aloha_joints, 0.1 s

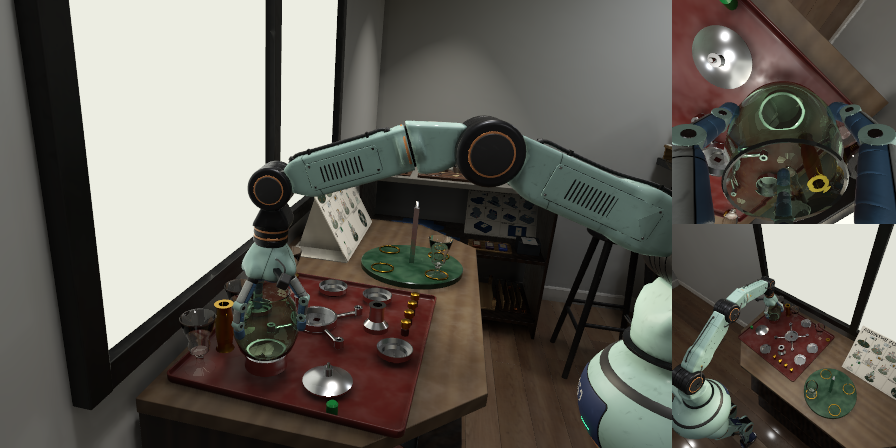R joints -10 57 48 -1 68 1, 680 115 117, 5 1 -100, 99 15 5, 112, tips 0 -64 148, 55 31 148, -56 32 148. Torso joints 315. Base. Camera 356 852 562, 25 -92 -31, -96 -27 4
[-0.166, 0.991, 0.840, -0.014, 1.180, 0.018, 0.79, 0.000, -0.064, 0.148, 0.055, 0.031, 0.148, -0.056, 0.032, 0.148, 0.315, 0.000, 0.000, 0.000]

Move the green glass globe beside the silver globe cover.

[-0.176, 0.859, 1.009, -0.015, 1.144, 0.021, 0.68, 0.000, -0.046, 0.148, 0.027, 0.016, 0.147, -0.027, 0.016, 0.147, 0.315, 0.000, 0.000, 0.000]
